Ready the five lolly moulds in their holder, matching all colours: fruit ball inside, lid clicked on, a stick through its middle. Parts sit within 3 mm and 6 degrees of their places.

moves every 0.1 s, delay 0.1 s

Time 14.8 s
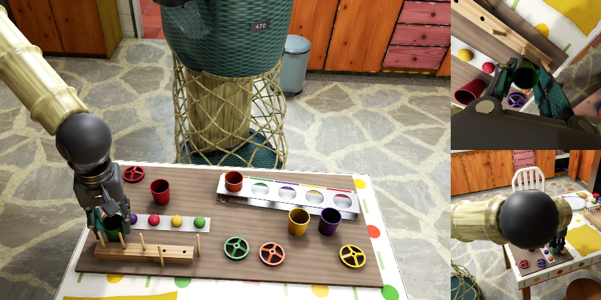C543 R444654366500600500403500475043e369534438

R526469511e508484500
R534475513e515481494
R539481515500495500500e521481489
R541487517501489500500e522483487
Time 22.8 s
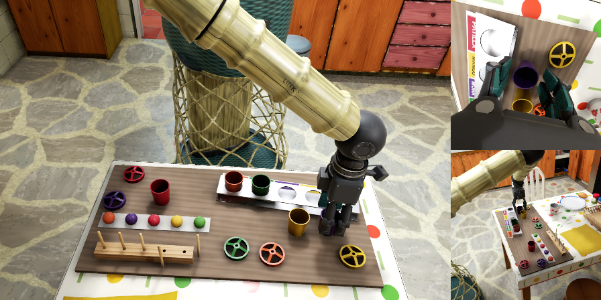C543 R560658372500600500483500401062e464531393

hold
hold
hold
hold
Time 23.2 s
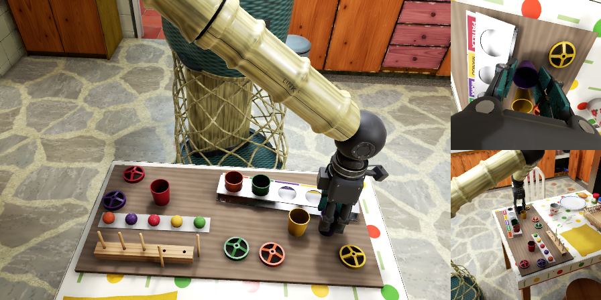C543 R560658372500600500483500401042e464531393

hold
R500493501e496499501
R500483501e493494503
R497470504e488484507
R492461509e482478510
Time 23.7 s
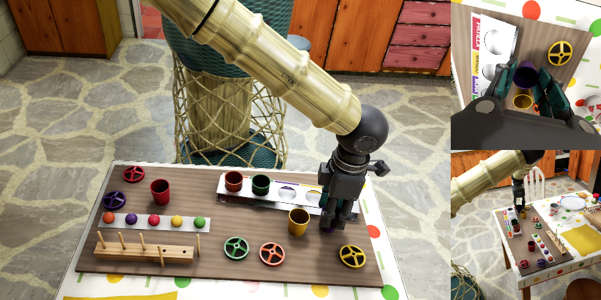C543 R560651373500600500483500401042e461527394

R483466517e476477511
R476479524e473480511
R470495530e473486510
R468507533e475492508
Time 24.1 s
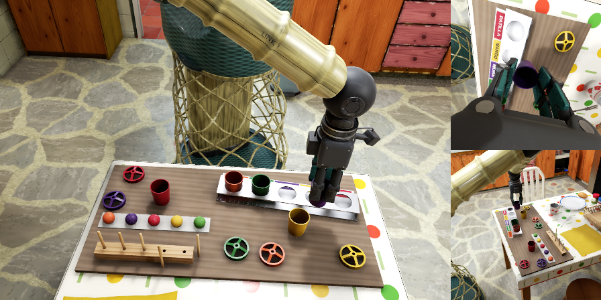C543 R550641383500600499483500401042e450518399

R471512530e480496505
R477514523e486499502
R487513513e495501500
R495511505e501504498
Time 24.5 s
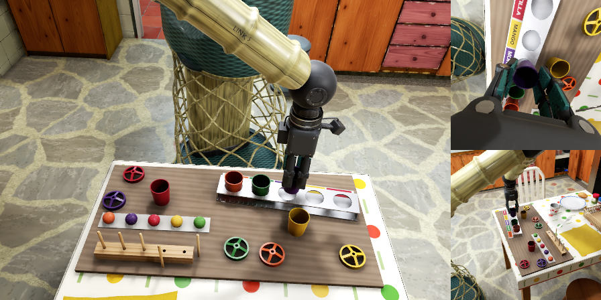C543 R540647393500600500483500401042e444517401

R500507502e502503498
Re501502499
R500500500
hold
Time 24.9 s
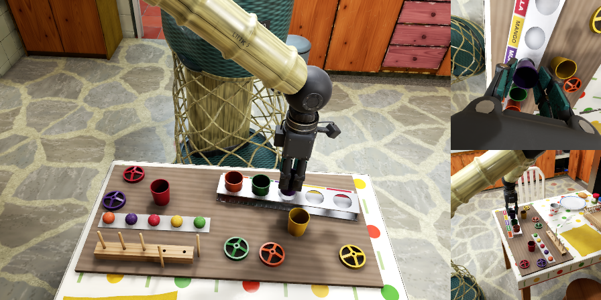C543 R540649393500600500483500401042e444518400

hold
hold
hold
R500505500
R500511500
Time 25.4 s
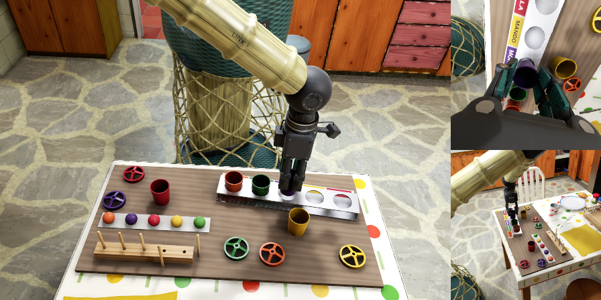C543 R540649393500600500483500401042e444519400

R500517500
R500518500
R500513501e504508495
R500506501
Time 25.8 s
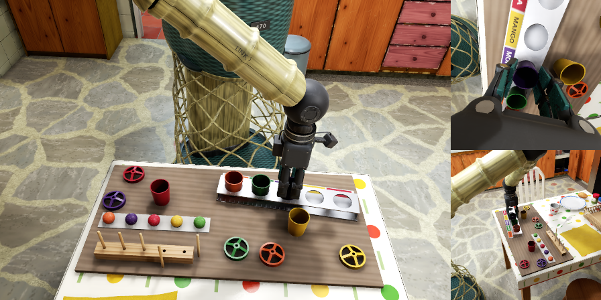C543 R540656393500600500483500401042e447522398

R500502500
hold
hold
R501500500500500500512
hold
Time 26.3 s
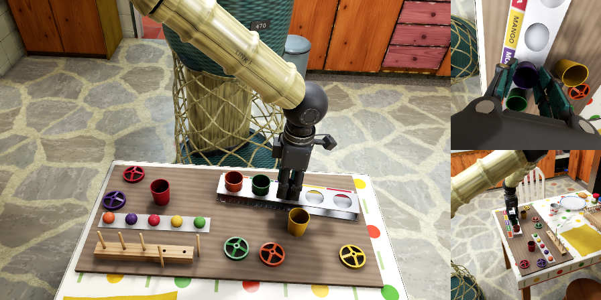C543 R540657393500600500483500401042e447523398

hold
R500500500
hold
hold
R500491500
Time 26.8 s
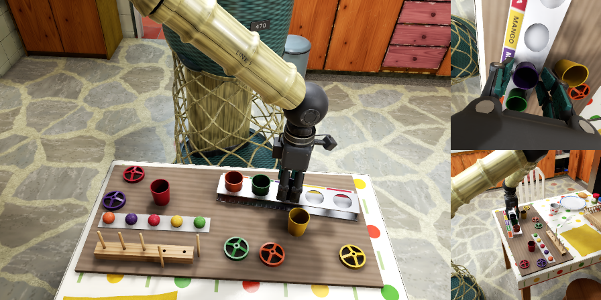C543 R540657393500600500483500401054e447523398

R500481499
R501472494e489489507
R502470488500500500507e488491507
R504483475e495500501
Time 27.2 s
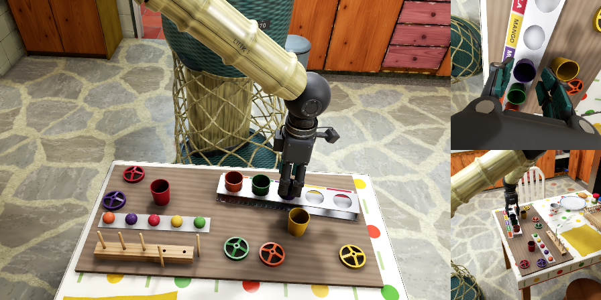C543 R540650392500600500483500401054e444519400

R507499464e503510494
R507508460e507516491
R506511464e508516491
R504511477e507512493
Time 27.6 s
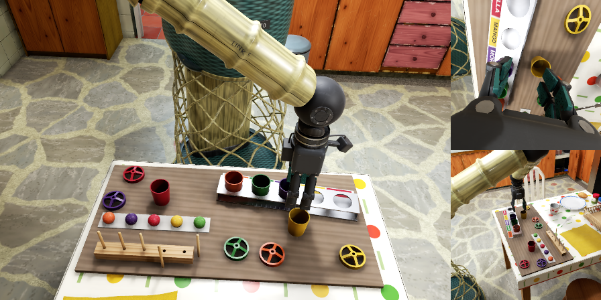C543 R542647376500600501483501401061e445524397

R502510490e505507496
R501506498e503504498
R501502500
hold
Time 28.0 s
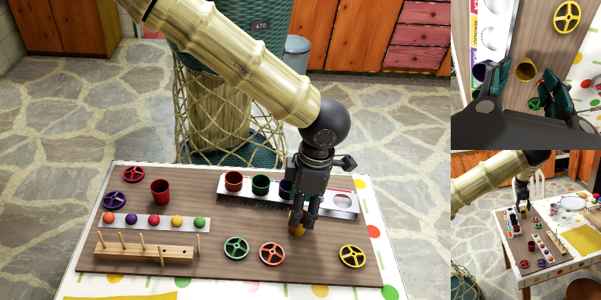C543 R543651372500600500483500401061e446526396

R500500500
hold
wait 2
R500506500
R501512500
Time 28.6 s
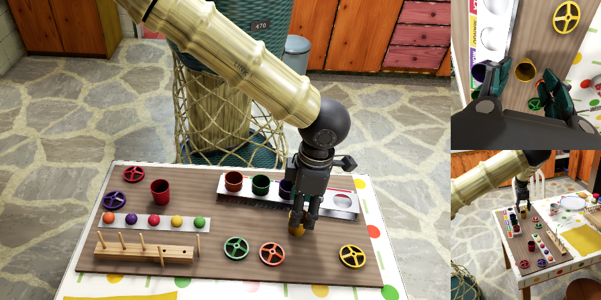C543 R543651371500600500483500401061e447526396

R501515500
R500514501
R500509501
R500504500
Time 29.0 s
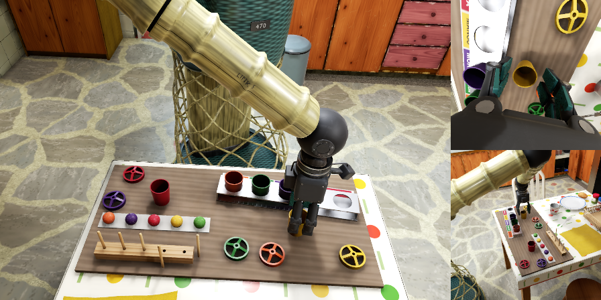C543 R543657372500600500483500401061e449529395

R500501500
hold
R501500500500500500479
hold
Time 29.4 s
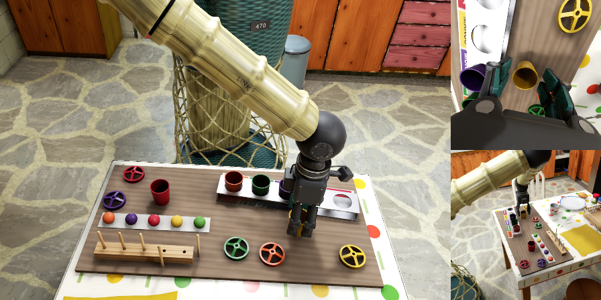C543 R543658372500600500483500401061e449529394

hold
R500499501
hold
hold
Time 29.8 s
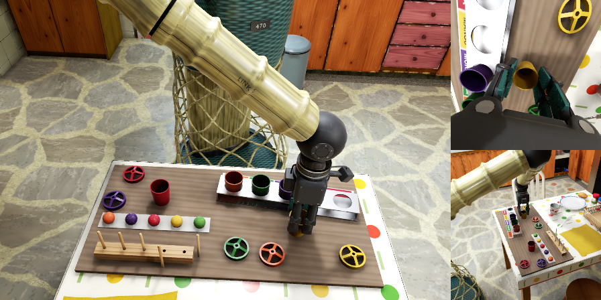C543 R543658372500600500483500401042e449529394

hold
R500493500e496499501
R501484502e494493504
R505475508e497487506
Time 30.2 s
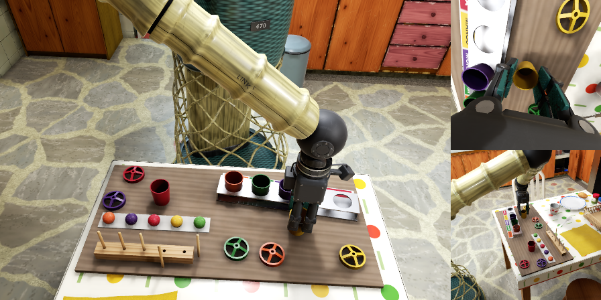C543 R543655372500600500483500401042e448528395

R511472517e502484507
R519479527e512484506
R524490535e521487504
R523497533e523491503
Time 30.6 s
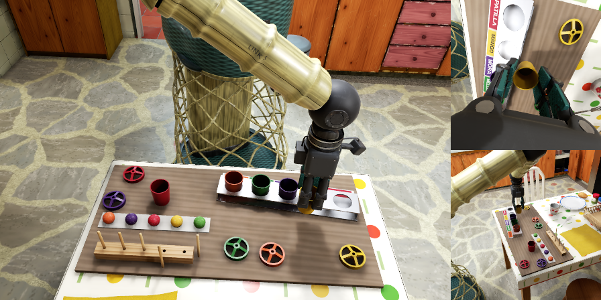C543 R551646383500600500483500401042e452521398

R518502527e520495501
R510506516e513500499
R504508506
hold
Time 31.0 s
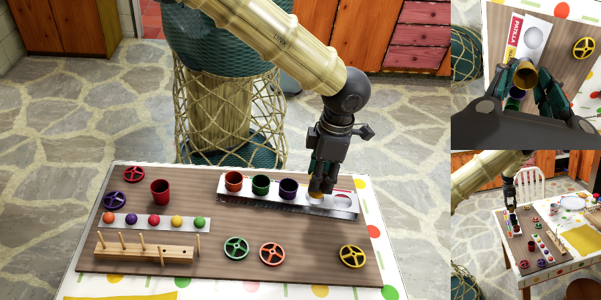C543 R556648390500600500483500401042e459520398

R500501500
R500500501
hold
hold
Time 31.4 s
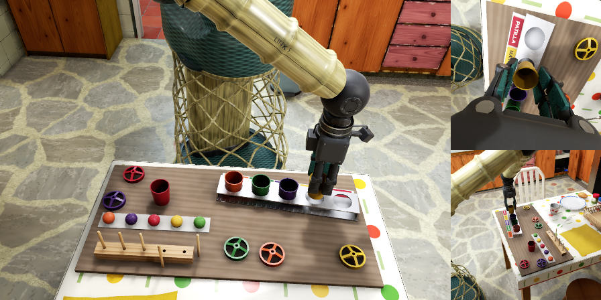C543 R556649390500600500483500401042e459520398

hold
hold
R500505500
R500512500
R500517500
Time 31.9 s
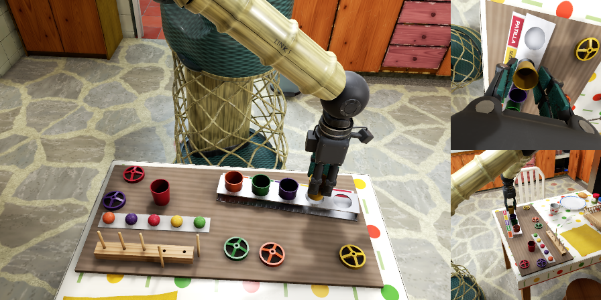C543 R556651390500600500483500401042e460521397

R500518500e506511495
R500513500
R500507500
hold
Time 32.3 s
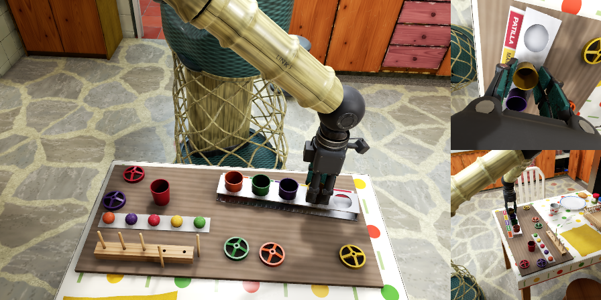C543 R556657390500600500483500401042e462524396

hold
hold
R500500501500500500512
hold
hold
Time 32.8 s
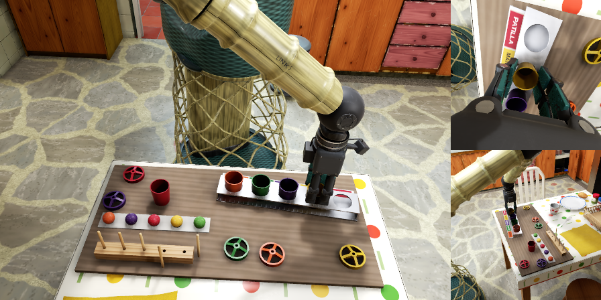C543 R556657390500600500483500401047e462524396

hold
hold
hold
R498492500
R493483500
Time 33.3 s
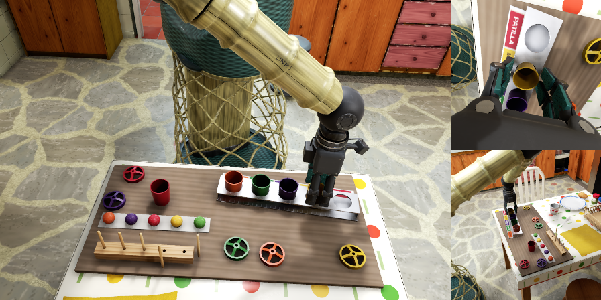C543 R556657390500600500483500401054e461524396

R479477500e472487507
R464477501e458486510
R453484501e451490511
R448493501500500501508e449495511
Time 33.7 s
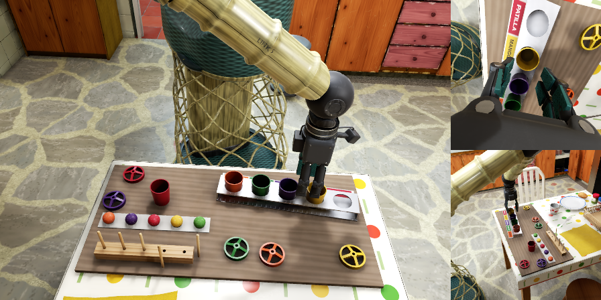C543 R544648391501600500483500401054e445518400

R447498500e449498512
R447500500e449500514
R447500501e448503516
R447500501e448504518
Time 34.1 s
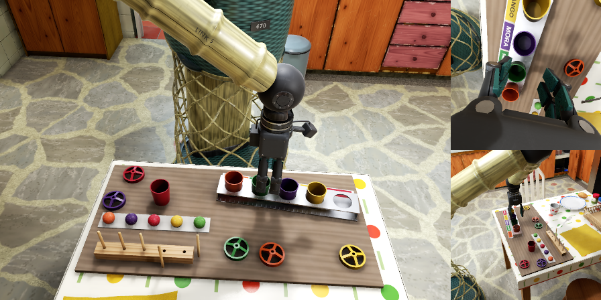C543 R521647391500600500483500401062e422518407

R447500500e448507520
R447501500e447508523
R446501501e447510526
R446500501e447513529
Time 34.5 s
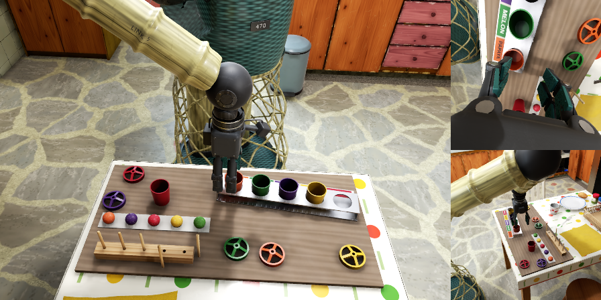C543 R497647392501600500483500401062e397522418

R447501500e448517531
R448502500e448521534
R452504500e454522532
R459506500e463523527
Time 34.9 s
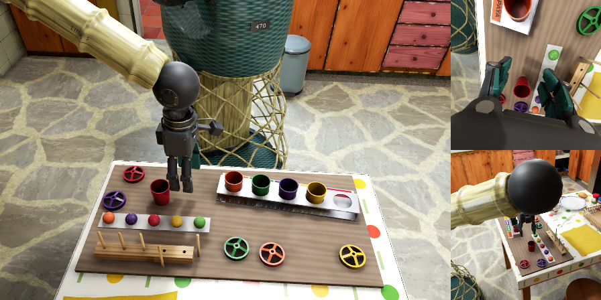C543 R474647393501600500483500401062e374532433

R475507500e479515516
R489508500
R496506500
R499502500
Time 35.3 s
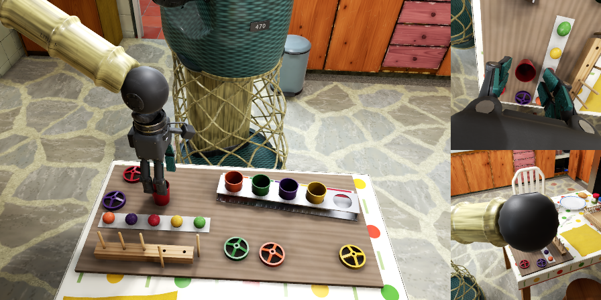C543 R465651393500600500484500401062e368537437

hold
hold
hold
hold
hold
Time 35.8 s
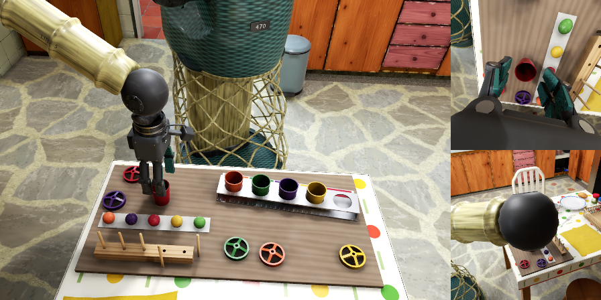C543 R465651393500600500483500401062e368537437

R500506500
R501512500
R501514500
R500513500
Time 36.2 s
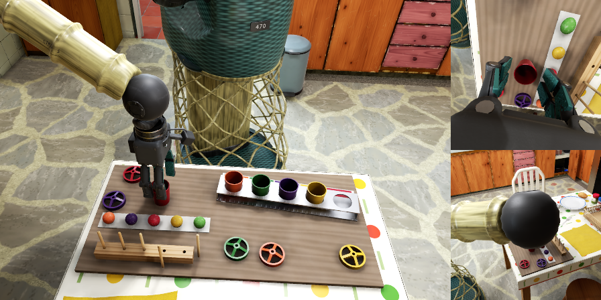C543 R465655393500600500483500401062e370537435

R500509501
R501505501
hold
R500500500
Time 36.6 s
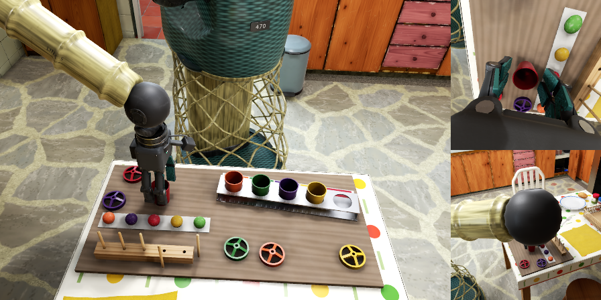C543 R465658393500600500483500401062e371537434

R500499500500501500479
hold
hold
hold
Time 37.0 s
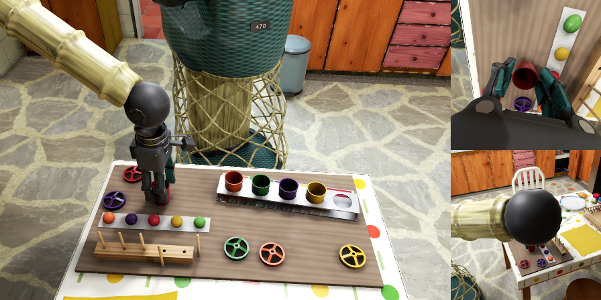C543 R465658393500600500483500402042e371537434

hold
hold
R502492500e496500503
R507483500e498495503
R522475500e514483493
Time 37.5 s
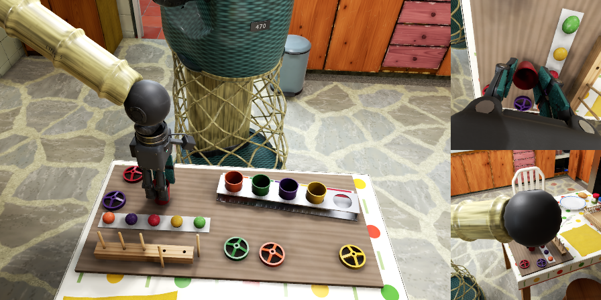C543 R466655393500600500483500402042e370537435

R537472499e530473483
R547476499e540470476
R551481499e546473473
R551486499e548477474
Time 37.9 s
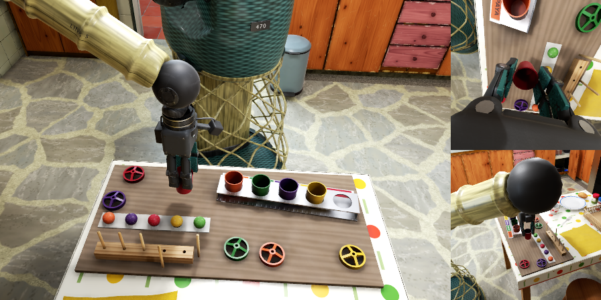C543 R485644392499600500482500402042e387524424

R552488499500499499500e549480476
R553489498e550484477
R554490498e550486479
R554491498e550489481
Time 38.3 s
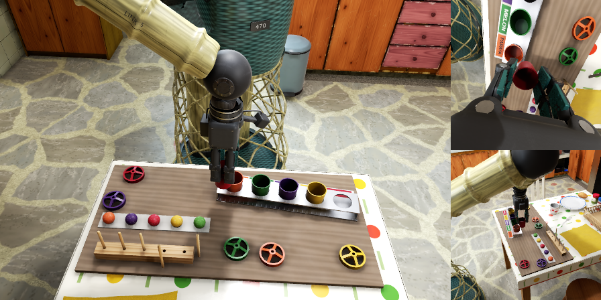C543 R508639391499600500483500401042e410516414

R553491499e548491483
R553491498e548493485
R553492498e548493488
R554492498e548496489
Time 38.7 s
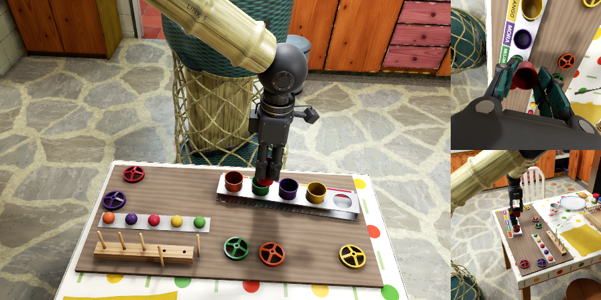C543 R531635390499600500483500401042e432512407

R554493498e547499490
R553497498e547502491
R553500498e548504492
R552508498e549508491
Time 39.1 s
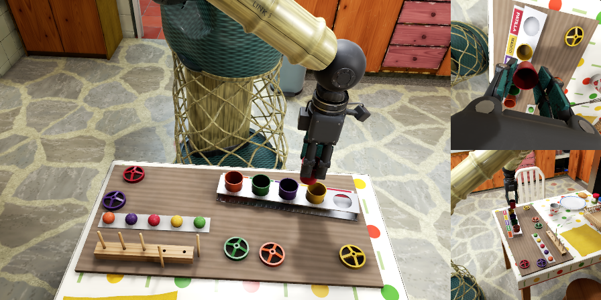C543 R555634388499600500483500401042e454513402

R548516498e547513491
R536526498e539517491
R522531498e528519491
R510525499e516514494
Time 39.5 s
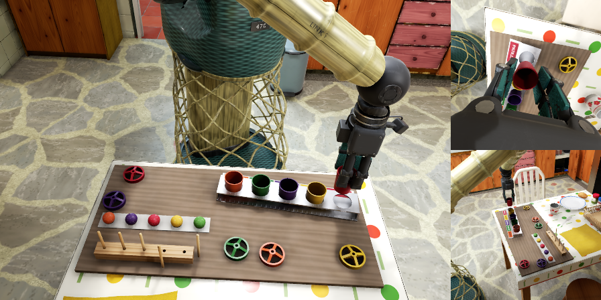C543 R572644387499600500483500401042e472520398

R502516499
R499508499
hold
R500501500
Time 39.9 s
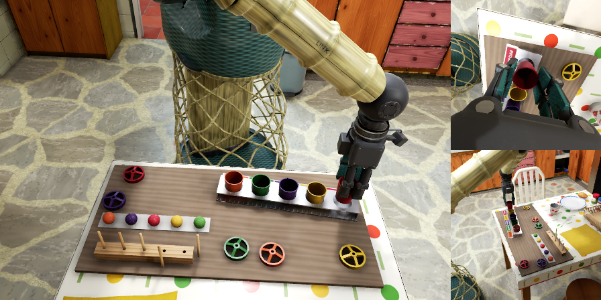C543 R572649387500600500483500401042e474522397

hold
hold
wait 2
R500504500
R500510500
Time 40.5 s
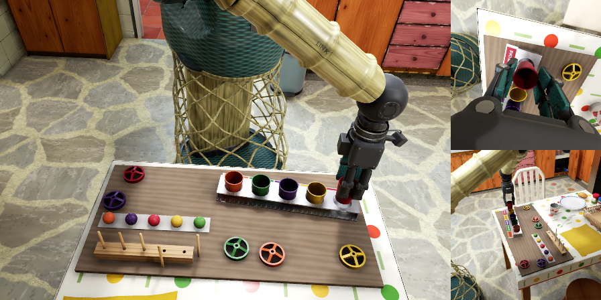C543 R572649387500600499483499401042e475522397

R501516500
R501519500
R500514501
R500506501
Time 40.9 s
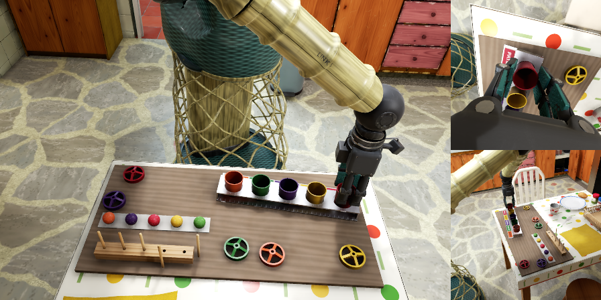C543 R572656387500600500483500401042e478525396

hold
R500500500
hold
R500500500
R500500500501500500512
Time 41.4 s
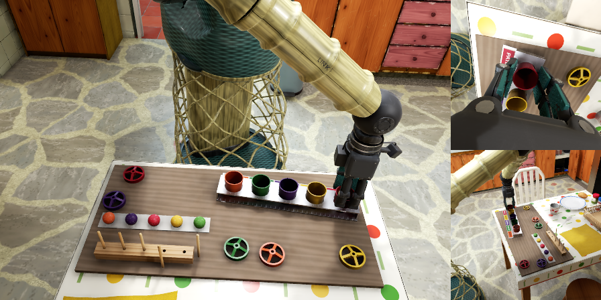C543 R572657387500600500483500401042e478525396

hold
hold
hold
hold
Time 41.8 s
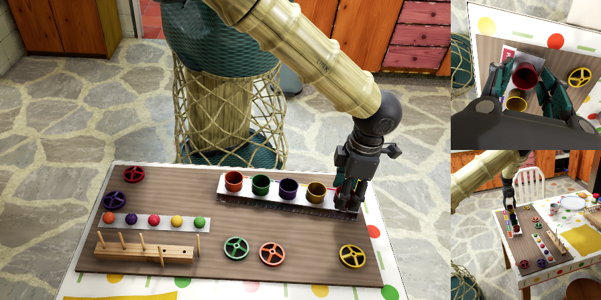C543 R572657387500600500483500401054e477526396

hold
R499491500500504500500e496496501
R496482500499507500500e491489504
R484473499499509500500
R471470497500510500485
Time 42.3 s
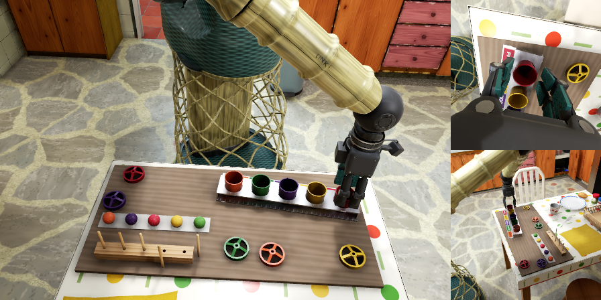C543 R571652387500600500476500403054e473521398

R459477495501510500500e458481508
R451490494501510500500e455489506
R448499494500511500500e455493506
R448503494500511501500e457495507
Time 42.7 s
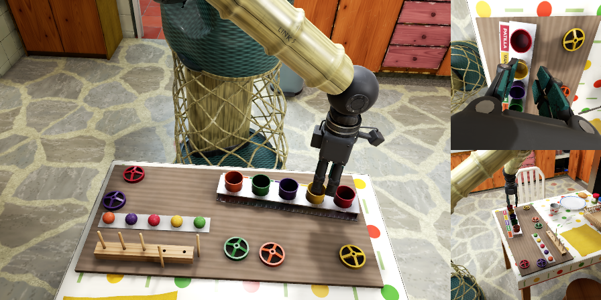C543 R552644385501600500461500408039e453514401

R448504494500510501500e458496508
R448505494500510501500e458497509
R448505494500511501500e458499510
R447505494500511501500
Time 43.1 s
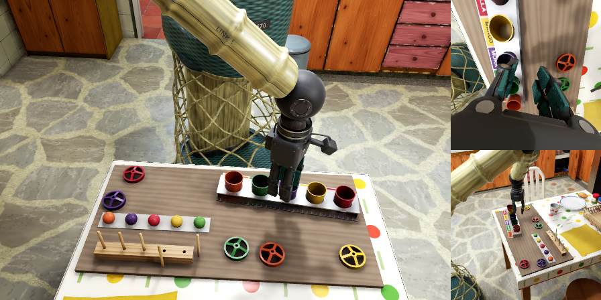C543 R528646383500600500447500415039e434513405

R447504494500511500500
R448504494500510500500e457502515
R449504494500510501500e457505515
R448505494500511501500e458506517
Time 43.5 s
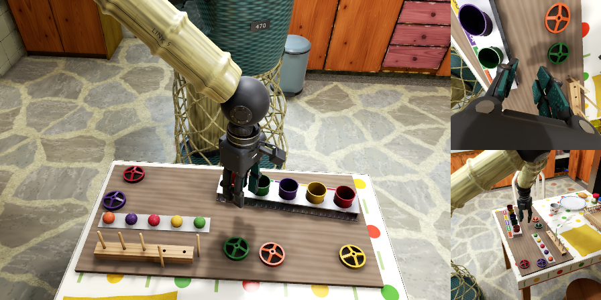C543 R505648381501600500434500425039e414514413

R448505494500511501500e458506519
R448505494500510501500e460508520
R448505494500510501500e459509522
R448505494500511501500e461510523
